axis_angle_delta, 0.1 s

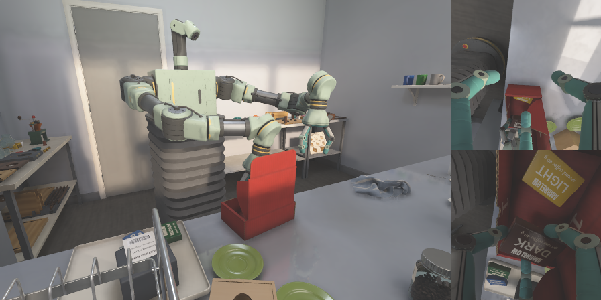R 497 60 876, -8 -20 -98, 96 -27 -3, 60, tips 0 -37 146, 33 19 146, -33 19 146. L 505 337 1002, -1 -9 -100, 81 58 -6, 85, tips 0 50 147, 44 -25 146, -43 -25 147. Base. Camera 1069 -345 1238, -84 46 -27, 48 87 -2

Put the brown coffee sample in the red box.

right position: 1.2 0.6 -2.6; rotation: 0.24 -0.39 -0.89 0.4; gripper: 4.5; thumb: 0.0 0.6 -0.1; index: -1.0 -0.4 -0.2; middle: 1.0 -0.4 -0.2
left position: 0.0 0.0 0.0; rotation: 1.00 -0.05 0.08 0.1; thumb: 0.0 0.0 0.0; index: 0.1 0.0 0.0; middle: 0.0 0.0 0.0
base: 0.0 0.0 0.0
